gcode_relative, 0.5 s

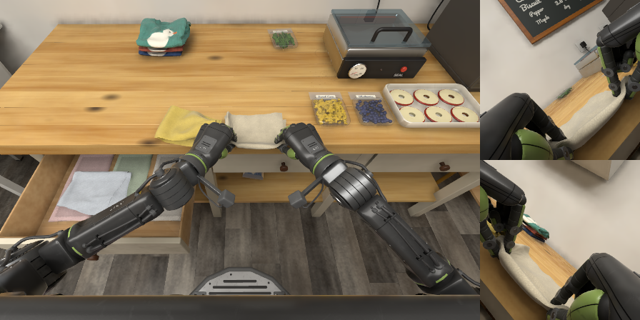R 468 -104 858, 57 29 -77, 68 36 64, 0, tips 15 38 125, 17 52 126, 7 44 66, -10 40 58, -21 39 53. L 469 19 859, 57 -30 -77, -68 35 -64, 0, tips 15 -39 125, 16 -54 126, 6 -44 68, -10 -40 61, -21 -40 55. Base. Head 0 56. Camera 104 0 1326, 55 0 -83, 0 -100 0

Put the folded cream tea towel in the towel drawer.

T1 G91 G1 X-6.5 Y-1.4 Z32.6 A-2.0 B4.2 C1.2 S0.0
T1 M100 (middle) 0.0 1.0 -1.4
T1 M100 (ring) -0.4 1.2 -1.1
T1 M100 (little) -0.4 1.1 -0.9
T2 G91 G1 X-6.0 Y0.5 Z32.8 A2.2 B3.9 C-1.4 S0.0
T2 M100 (middle) 0.0 -0.1 -4.7
T2 M100 (ring) -0.3 -0.8 -3.3
T2 M100 (little) -0.3 -1.2 -2.7
